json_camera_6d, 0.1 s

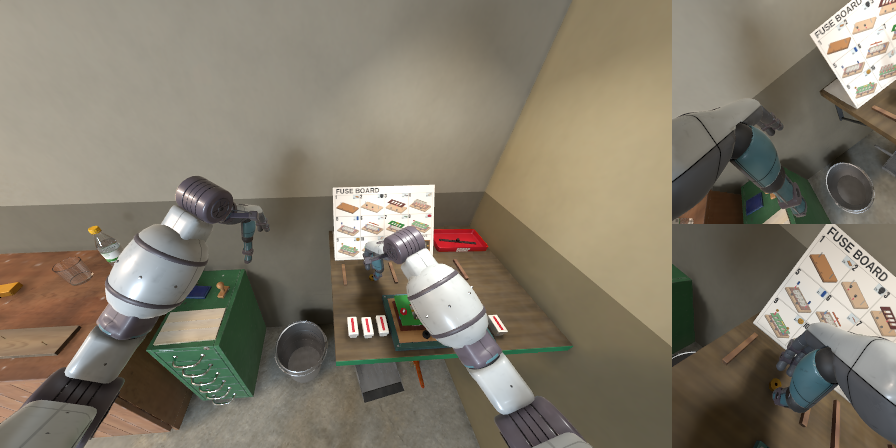R 138 169 819, 1 80 60, -22 -58 78, 31, tips 21 33 153, 34 84 155, 9 84 154. L -251 55 708, 0 79 61, -8 60 -79, 119, tips 21 13 152, 30 -130 154, 6 -130 154. Base. Camera 683, 0 -80 -61
{"right": {"position": [0.138, 0.169, 0.819], "rotation": [-0.975, 0.142, -0.172, -0.223, -0.579, 0.784], "gripper": 0.031, "thumb": [0.021, 0.033, 0.153], "index": [0.034, 0.084, 0.155], "middle": [0.009, 0.084, 0.154]}, "left": {"position": [-0.251, 0.055, 0.708], "rotation": [0.997, 0.048, -0.061, -0.078, 0.605, -0.792], "gripper": 0.119, "thumb": [0.021, 0.013, 0.152], "index": [0.030, -0.130, 0.154], "middle": [0.006, -0.130, 0.154]}, "base": [0.000, 0.000, 0.000]}

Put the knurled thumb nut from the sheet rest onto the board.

{"right": {"position": [0.136, 0.179, 0.826], "rotation": [-0.969, 0.151, -0.197, -0.248, -0.577, 0.778], "gripper": 0.031, "thumb": [0.021, 0.033, 0.153], "index": [0.034, 0.084, 0.154], "middle": [0.009, 0.084, 0.154]}, "left": {"position": [-0.251, 0.055, 0.708], "rotation": [0.997, 0.048, -0.062, -0.078, 0.605, -0.792], "gripper": 0.119, "thumb": [0.021, 0.013, 0.152], "index": [0.030, -0.130, 0.154], "middle": [0.006, -0.130, 0.154]}, "base": [0.000, 0.000, 0.000]}
